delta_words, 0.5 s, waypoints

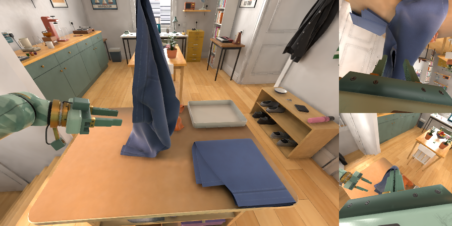R -47 -33 403, -51 58 63, 55 -34 76, 2. L -169 274 321, 79 45 43, -50 5 87, 45. Base. Head -3 38. Camera 525, 0 62 78, 100 0 0

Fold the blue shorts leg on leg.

R up 1 tipaway 0 open 1 L right 18 up 4 away 2 tipaway 1 cw 2 tipleft 3 B500500500
